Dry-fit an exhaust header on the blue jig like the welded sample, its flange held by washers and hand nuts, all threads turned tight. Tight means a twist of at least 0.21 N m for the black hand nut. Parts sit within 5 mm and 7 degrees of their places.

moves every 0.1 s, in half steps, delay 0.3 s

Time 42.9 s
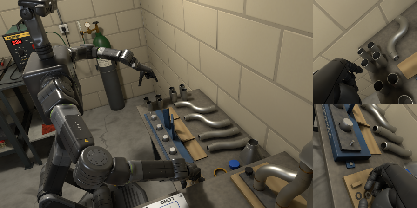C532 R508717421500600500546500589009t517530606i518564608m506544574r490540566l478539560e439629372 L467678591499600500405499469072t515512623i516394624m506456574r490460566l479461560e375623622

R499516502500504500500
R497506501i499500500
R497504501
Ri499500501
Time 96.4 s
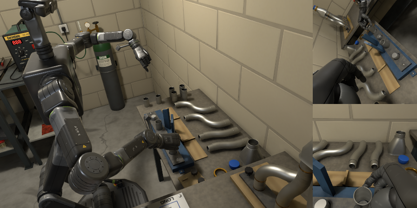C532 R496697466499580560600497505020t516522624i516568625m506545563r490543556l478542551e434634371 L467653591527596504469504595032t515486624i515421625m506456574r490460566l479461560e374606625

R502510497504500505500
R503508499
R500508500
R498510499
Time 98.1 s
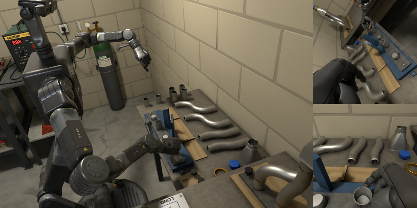C532 R496704466500581559600497504020t517522624i516568625m506545563r490543556l478542551e433639373 L467653591527596504469504595032t515486624i515421625m506456574r490460566l479461560e374606625

R499494497t500498500i500501500 L481556504509504480500
R500486490t500499500i500502500 L475574505511508476500
R500476483t500498500i500502500 L471588504511512476500e461510500
R501462474500496500500t499492500i500509500m500499504r500500503l500499503 L471600504509518484500
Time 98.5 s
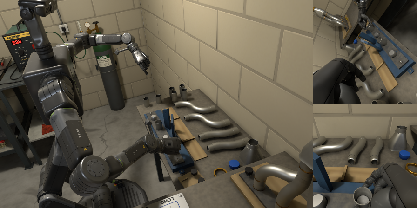C532 R496703466500581559600497504023t516520624i516570626m506545563r490543556l478542551e433639373 L465661591534594508471503596036t515488624i515418625m506456574r490460566l479461560e369608625

R506456470497492501500t499498500i500503500m500498507r500499504 L472600505506520495500
R520454470492482502500t499501500i500502500m500498507r501497505l501498506 L475598505502522508500
R531456475486474503500m500500506r500498505l501499504 L479590505499522516500
R543458476483468503500m500500505r500500504l500500503 L484572501498518518500
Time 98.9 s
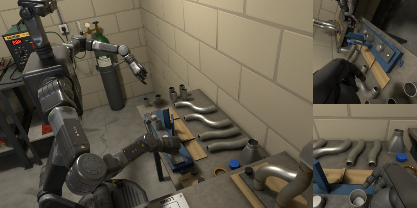C532 R496697461498581559600497507031t516515624i515577626m506544566r490542558l478541553e433631369 L459679592546589509481500598036t515488624i515418625m506456574r490460566l479461560e364611625

R545464473483468503500r500500504l500500502 L486558500499514516500
R547466469483466500500r500500502 L491544496499508512500
R547470467482464498500r500500502 L495536494
R545476466483464496500l501500501 L499522494
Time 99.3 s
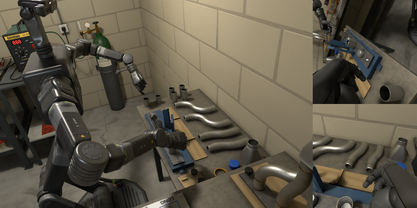C532 R503690456487586548597501526026t515518624i515575626m506543573r490541564l478540557e440619369 L455695593537593503494499600036t515488624i515418625m506456574r490460566l479461560e370617624

R543482462483464496500
R541490458483462493500m500500501r500500501
R537498453484462491500l500499501
R532510449483464489500
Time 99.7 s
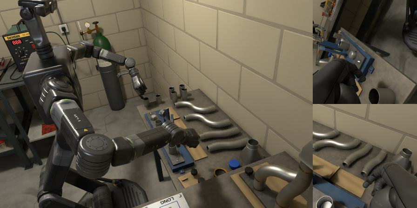C532 R512685448479592533588503548026t515518624i515575626m506543574r490541565l479540559e445617372 L455701592534594502495500600036t515488624i515418625m506456574r490460566l479461560e372620623

R528518444483466486500
R522528443484466484500
R518534442485466483500
R511542445486468481500
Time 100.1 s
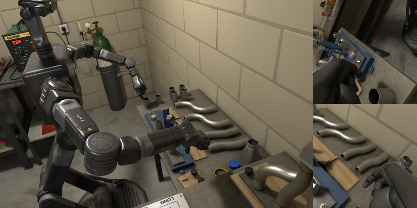C532 R519687437479596517574504567026t515518624i515575626m506543574r490540566l478539559e448619375 L455701592534594502495500600036t515488624i515418625m506456574r490460566l479461560e372620623

R506548448489470480500
R502548455491474482500
R498548464492478483500
R497542476494484484500e497510501
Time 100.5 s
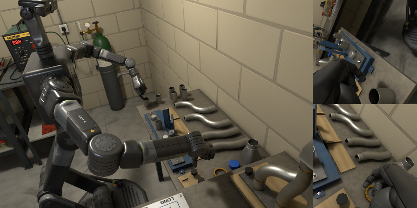C532 R523696426488599505558503582026t515518624i515575626m506543574r490540566l478539560e448623376 L455701592534594502495500600036t515488624i515418625m506456574r490460566l479461560e372620623

R496536485496488488500
R497520493498492492500
hold
R500500500
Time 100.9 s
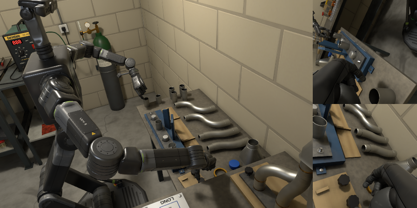C532 R523704420498600500547500588026t515518624i515575626m506543574r490540566l478539560e448625376 L455701592534594502495499600036t515488624i515418625m506456574r490460566l479461560e372620623

R500498500
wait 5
L504510501
L509522501t500496500i500503500e515508496
L512532501t500494500i500505500e523512494
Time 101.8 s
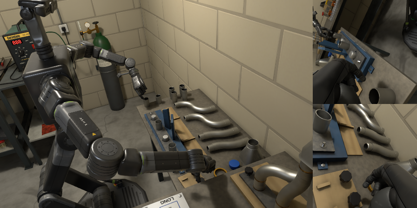C532 R523706420500600500546500589026t515518624i515575626m506543574r490540566l478539560e447626376 L455701592534594502495499600036t515488624i515418625m506456574r490460566l479461560e372620623

L513534502i500505500
L512532501t500496500i500505500
L509524501t500497500i500505500
L504512501t500497500i500505500
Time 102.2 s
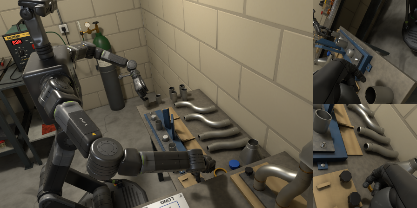C532 R523706420500600500546500589026t515518624i515575626m506543574r490540566l478539560e447626376 L457706592534594502495500600029t515484624i515422625m506456574r490460566l479461560e376622622

Lt500496500i500505500
Lt500496500i500505500
Lt500496500i500505500
Lt500501500i500502500
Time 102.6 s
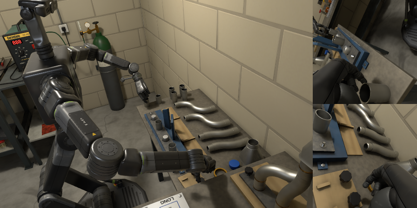C532 R523706420500600500546500589026t515518624i515575626m506543574r490540566l478539560e447626376 L459710592534594502495500600023t515480624i515428625m506456574r490460566l479461560e378625621

L498496499t500493499i501507499m500500499l500500499
L498484499t501485497i502514497m500500497r500500497l500500497
L501470496t501479495i502519495l501500497
L502458482i502519494m500500497r500500497
L506452463t501479495i502520494m500500497r500500497l501499497
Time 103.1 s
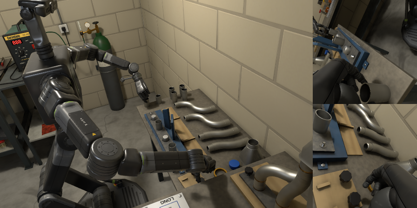C532 R523706420500600500546500589026t515518624i515575626m506543574r490540566l478539560e447626376 L458709592534594502495500600020t515478624i516430626m506456573r490460565l479461559e378624621

L510446444498500499500m500500497r500500497
L514442427495502497500m500500497r500500497
L517440415492504494500m500500497r500500497l500500498e516482501
L519442409488504492500
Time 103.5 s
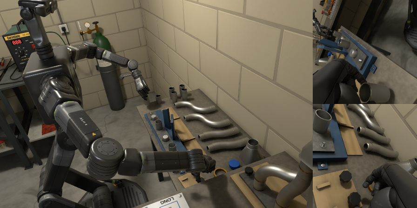C532 R523706420500600500546500589026t515518624i515575626m506543574r490540566l478539560e447626376 L460700585534594502495500600019t515478624i515431625m506456569r490460561l479460555e377621622

L519448401487506494500m500500497r500499498l500500498
L520454400489506495500
L524458398492508494500
L525464396493508495500m500499498r499499499l500499499e558500482
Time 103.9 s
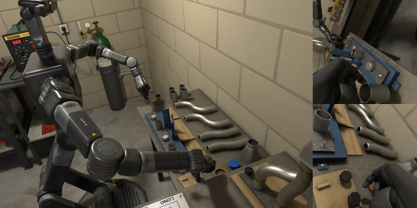C532 R523706420500600500546500589026t515518624i515575626m506543574r490540566l478539560e447626376 L464689567538592495498506600019t515478624i514431625m507456566r490460558l479460553e381619622

L528470395495510497500e570500475
L529474394497510498500e580498468
L529482394500510500500r500499499l500499499e585498461
L530486392503510499500e592494451
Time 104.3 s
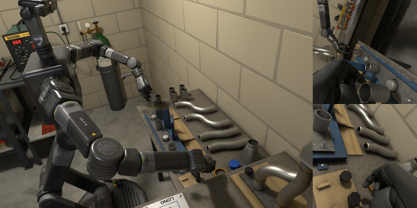C532 R523706420500600500546500589026t515518624i515575626m506543574r490540566l478539560e447626377 L469682546540591488504511599019t515478624i514431625m507455563r490459557l479459552e393619618

L530496392504510501500
L531502391506512502500r500498499
L533510394509512504500
L534518397512510503500e588498410
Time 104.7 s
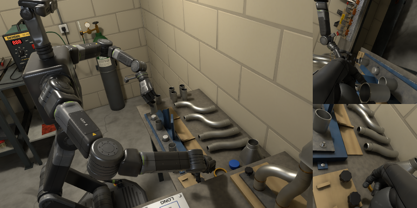C532 R523706420500600500546500589026t515518624i515575626m506543574r490540566l478539560e447626376 L476680524539591487511509599019t515478624i514431625m507455563r490458556l478458551e411619609

L531526405512510503500e579500406
L529530415511508502500e565508409
L522534433506506502500e546518422
L517536446
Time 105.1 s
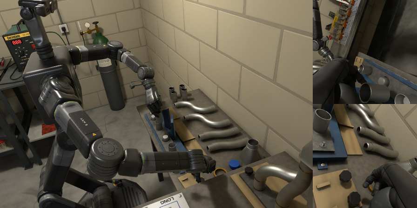C532 R523706420500600500546500589026t515518624i515575626m506543574r490540566l478539560e447626376 L483684503535593491519502598019t515478624i514431625m507455563r490457556l478458551e429619591

L513532467
L505526482
L502514494
L498504499500500500500
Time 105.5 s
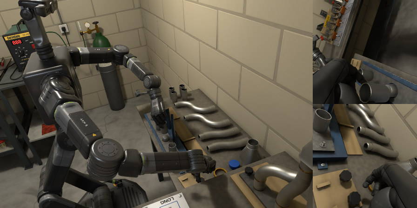C532 R523706420500600500546500589026t515518624i515575626m506543574r490540566l478539560e447626376 L487692492534594493521500598019t515478624i514431625m507455563r490457556l478458551e435623579

hold
hold
hold
hold
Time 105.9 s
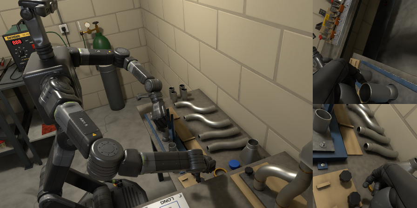C532 R523706420500600500546500589026t515518624i515575626m506543574r490540566l478539560e447626376 L488694491534594493521500598019t515478624i514431625m507455563r490457556l478458551e435625577

hold
L496496502
hold
hold
hold
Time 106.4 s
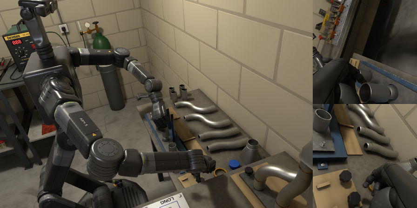C532 R523706420500600500546500589026t515518624i515575626m506543574r490540566l478539560e447626376 L488694491534594493521500598019t515478624i514431625m507455563r490457556l478458551e435625577

hold
L497498501501500503500
L497500501502500504500
L498502499503500507500
L498504499
L498504499502500504500
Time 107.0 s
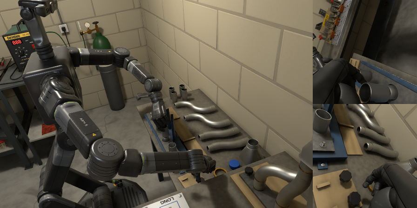C532 R523706420500600500546500589026t515518624i515575626m506543574r490540566l478539560e447626376 L487694491533594493521500598019t515478624i514431625m507455563r490457556l478458551e435625577

L499506502501500503500
L499506502
L497508501
L497506501502500501500
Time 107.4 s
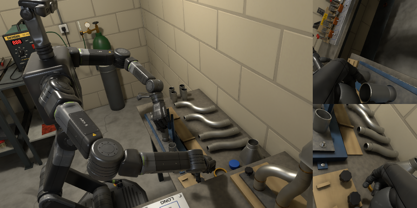C532 R523706420500600500546500589026t515518624i515575626m506543574r490540566l478539560e447626376 L487695491529595495521499598019t515478624i514431625m507455563r490457556l478458551e436626575

L499508502
L500508500502500504500
L500508500501500506500
L500508500503500507500
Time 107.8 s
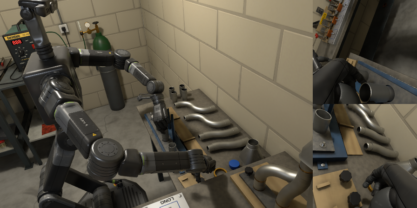C532 R523706420500600500546500589026t515518624i515575626m506543574r490540566l478539560e447626376 L487697491528596495521499598019t515478624i514431625m507455563r490457556l478458551e436627574

L500508500504500505500
L500506500
L499506502502500501500
L499508502
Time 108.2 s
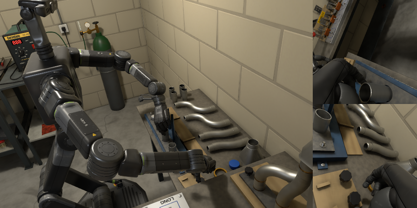C532 R523706420500600500546500589026t515518624i515575626m506543574r490540566l478539560e447626376 L488699490525597497521498598019t515478624i514431625m507455563r490457556l478458551e437628571

L498508503
L498508503499500497500
L498508503498500496500
L495508504497500493500
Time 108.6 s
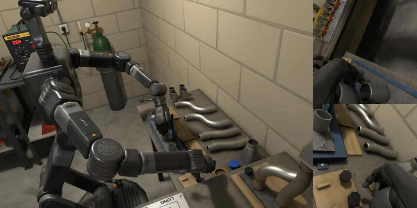C532 R523706420500600500546500589026t515518624i515575626m506543574r490540566l478539560e447626376 L488701490523597497522497598019t515478624i514431625m507455563r490457556l478458551e437629570

L495508504496498492500
L495506504497500493500
L496502502498500496500t500479494
hold
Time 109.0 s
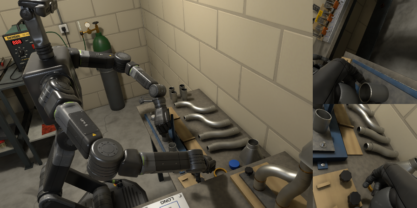C532 R523706420500600500546500589026t515518624i515575626m506543574r490540566l478539560e447626376 L488703491526596496521498598019t515477624i514431625m507455563r490457556l478458551e435631572

hold
R496514502t500503500i500496500 Lt501484496i503516496
R496530502t500505500i500494500 Lt500495499i501505499
R496538502 Lt500501500i500499500
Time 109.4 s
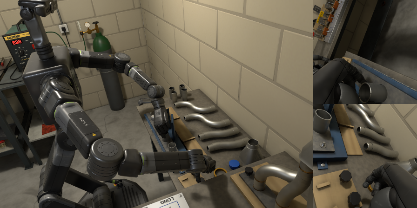C532 R523706420500600500546500589026t515518624i515575626m506543574r490540566l478539560e447626376 L487703491529596495521499598019t514477624i514431625m507455563r490457556l478458551e435631573

R496532502t500505500i500494500 L496496502t500501500
R496518502t500504500i500494500 L493484503t500502500i500499500
Rt500504500i500494500 L491470503t500502500i500498500e505476511
Rt499505500i499499500 L483454508t500506500i500494500m500500502r500501501l500501501e504464522
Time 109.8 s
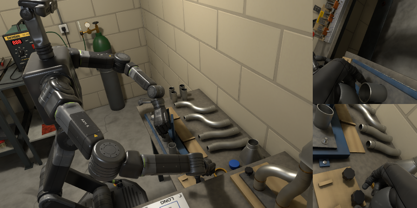C532 R523712420500600500546500589019t515522625i516570626m506543574r490540566l478539560e448630379 L487704491529596495521499598022t514479624i515429625m507455563r490457556l478458551e435631573

R497494501t500503499i500495498 L477448516t500502500i500496500m500501504r500501502e500460532
R497484501t500509498i501488497m500500498r500500498l501500498 L471456543t501506500i501493500m500500506r500502506l501502505
R498470503t501514496i502482495m500500497r500500497 L466468571t501506500i501494500m500500506r500500504l500501504
R491456513499506497500t502517495i503482494m500500497l501501497 L462482595502500501500m500500506r500501503l500501503
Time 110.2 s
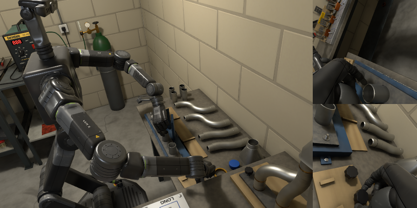C532 R523714420500600500546500589014t515526625i515567626m506543574r490540566l478539560e448630379 L485697492529596495521499598027t514482624i514425625m507455564r490457556l478459551e435625577

R485446526501514496500t502519495i503482495m500500497r500500497 L462490605505500503500m500501505r500502504l500500502e454480575
R475442541502522494500i503482494m500500497r500500497l501500497 L465496607507500507500t500501500e456478564
R469442552503528495500m500500497l500500498 L470498608510500510500m500500502r500501504l501500502
R466450557503532495500m500500497r500500497l500500498 L476500602510498510500
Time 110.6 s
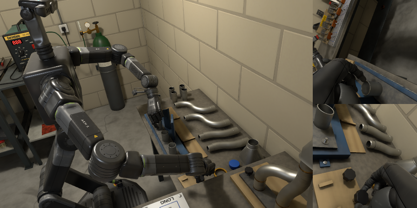C532 R522708421501600500548500588013t515526624i515564625m506543572r490540563l479539557e446626375 L479692506529596496521498598036t515488624i515419625m507456571r490459561l478460555e427621592

R465456558502532497500t501518495m500500497l500500498 L480502600509498508500l500500502
R461462561504534498500 L482502601508496510500l500500502
R459464559503536499500m500500497r500501497l500501498 L483504602507496512500e461486536
R457474560502538501500 L488504606505494511500
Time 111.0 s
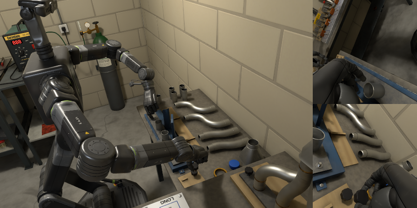C532 R516698431505600501564496577013t515526624i515564625m506543568r490540560l479540554e442618370 L473692527523597502521493598037t515489624i515418625m507456574r490460565l479460557e418618603

R457484560501540503500 L492504611505492511500
R458500554501540503500m500501498r500501499l500501499 L494506615502488511500
R462516545501536503500 L499506615500488510500e465496522
R469532532499530504500 L505506613498486511500
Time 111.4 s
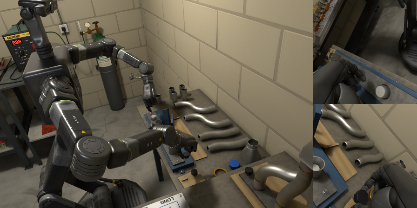C532 R508692443505600501580495559013t515526624i515564625m507543565r490541557l478541552e442619370 L470693548516598506518491598037t515489624i515418625m507456574r490460566l478460559e409617610

R479540520499526504500m500501499r499501499 L511506612496486509500
R487538508499520504500 L516508608496486509500
R493532503499514504500 L521508604494486508500
R496520499501508503500 L526508590493486507500
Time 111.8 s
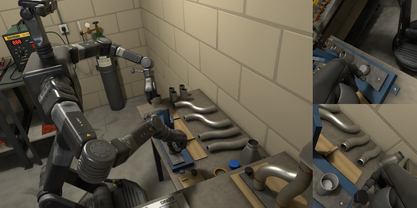C532 R501696451502600500592498539014t515526624i515564625m507544563r490542557l478541551e444626374 L470694571508599507510493599037t515489624i515418625m507456574r490460566l478460559e404617613

R497508501500504500500 L529510575494486505500e536512476
R498500499 L528512558497488505500
L523514540498492503500
L514512522
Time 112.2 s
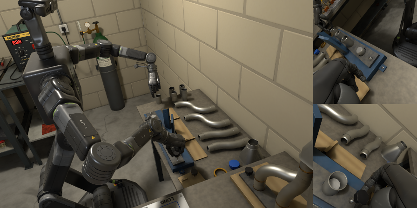C532 R500702452500600500595500531014t515526624i515564625m507545562r490542556l478541551e444630375 L475697591502600502500498600037t515489624i515418625m507456574r490460566l478460559e407621611

L506506509500498500500
hold
L497498501
hold
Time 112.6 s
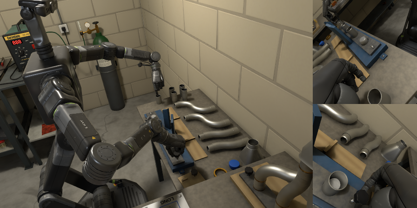C532 R500702452500600500595500531014t515526624i515564625m507545562r490542556l478541551e444630375 L479699598500600500495500600037t515489624i515418625m507456574r490460566l478460559e413623606

hold
R500502500499500502500
R502506501
R501508503
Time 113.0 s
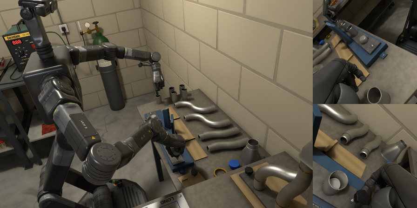C532 R500702452500600500595500531014t515526624i515564625m507545562r490542556l478541551e444630375 L479699598500600500495500600037t515489624i515418625m507456574r490460566l478460559e413623606

R499508502
R497508501
R497508501
R497508501
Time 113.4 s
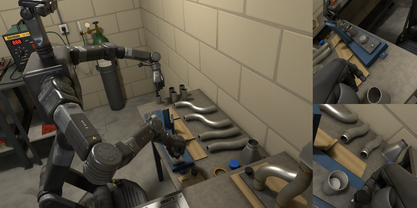C532 R500704452500600499595501531014t515526624i515564625m507545562r490542556l478541551e445631376 L479700598500600500495500600037t515489624i515418625m507456574r490460566l478460559e413623606

R498508499
hold
hold
R498498499
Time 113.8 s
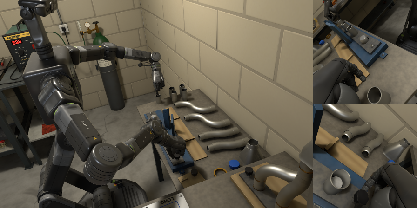C532 R500706452500600499595501531014t515526624i515564625m507545562r490542556l478541551e444632377 L479699598500600500495500600037t515489624i515418625m507456574r490460566l478460559e413623606

hold
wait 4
R497498501500544500500t500521494i503481494 L498512499
R497500501500586500500t500522493 L498526499t500497500i500503500
R497500501498610499500i503480493 L499536497t500495500i500505500
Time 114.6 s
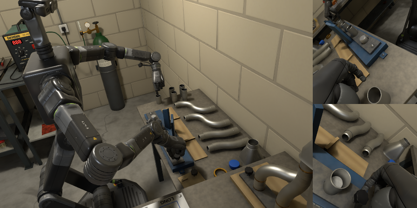C532 R500706452500600499595501531014t515526624i515564625m507545562r490542556l478541551e444632377 L479700598500600500495500600037t515489624i515418625m507456574r490460566l478460559e413623606

R498498499498604499500t502516496i503485496e525566573 L501536498
R497498501497570501500t501505499i501495499 L499532497t500496500i500505500
R497498501497532501500t501499500i500501500 L498526499t500496500i500505500
Rt501498500 L498514499t500496500i500505500
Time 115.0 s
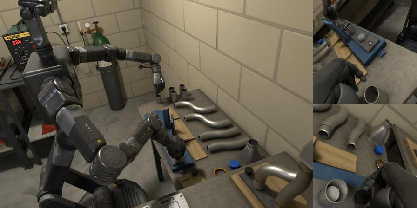C532 R500706452499600500597501477013t513526624i515565626m507545562r490542556l478541551e447643387 L479705598500600500495500600032t515486624i515422625m507456574r490460566l478460559e415627602

R498496499t501498500i499501499 Lt500496500i500505500
R498484499t501497500i500501500 Lt500496500i500505500
R500468500t501495500i500506500m500499502r500499501l500499501 Lt500496500i500505500
R500450500501498498500t501493500i500510500m500499506r501497503l500499504 Lt500499500i500501500
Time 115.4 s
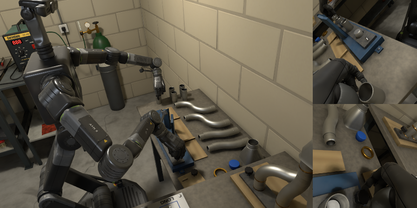C532 R500706452499600499590500455017t513524624i515567626m507545562r490542556l478541551e449646390 L480710597500600500495500600025t515481624i515427625m507456574r490460566l478460559e416630600

R503440495500494500500t501496500i500507499r500498506l500499503 L497494501t500493499i500507498m500500499
R517446478500484500500i500503500m500500506l501499506 L497482501t501486497i502515496m500500497r500500497l500500498
R534462460500474500500m500500506r500500503 L495468497t502480495i503520494l501500497
R543486447503466499500r500500502l501499504 L488458482m500500497r500500497
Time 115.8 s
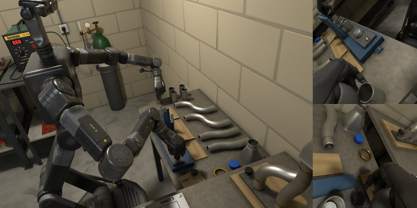C532 R500699452499600499590500456025t514519624i515575626m507544566r490540558l478540553e450643389 L479710597500600500495500600022t515480625i515430626m507456574r490460566l478460559e416629600

R547504442503462499500m500500504r500500502l500500502 L477454463t501480495i502520494m500500497r500500497l501499498
R544520443501462498500r500500502e478456458 L468458437m500500497r500500497l500500498e457464546
R539530449501464498500r500500502l500500501 L470462416m500500497l500500498
R533536459501468498500r500500502 L475468398501502503500t502480495m500500497r500500497l500500498
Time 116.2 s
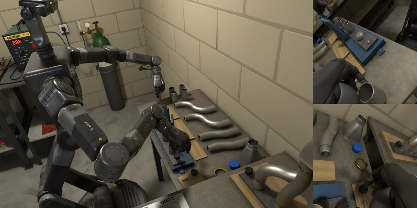C532 R508693444499600500596501474027t515518624i515576626m507544573r490540563l479539558e446634379 L478704595500600500495500600019t515478624i516431625m507456571r490460563l479460556e410625607

R524540468500474500500 L484470389
R515540479500482500500 L487474384m500500497r500499498l500499498e507482500
R508534488501488498500 L490476384
R502520497 L492480391
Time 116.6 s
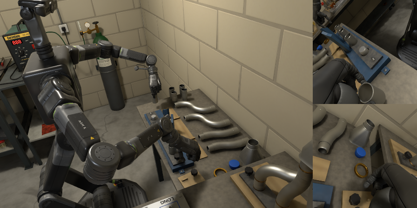C532 R515700435500600500600500497027t515518624i515576626m507544574r490540565l478539560e444629375 L473697578499600501496499600019t515478624i515431625m507456567r490460559l479460554e406620612

L494482399498500499500m500499498r499499499l500499498
L495488415497498498500e526496484
L496494427
L498500446t501480495r500499499
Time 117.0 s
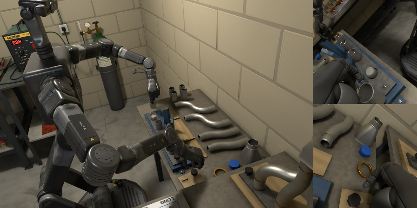C532 R517706433500600500600500505027t515518624i515576626m507544574r490540566l478539560e443631375 L472693556499600502496498600019t515478624i515431625m507456564r490459558l478459552e410618610

L498506464
R497498501 L500504483
L498500496
hold
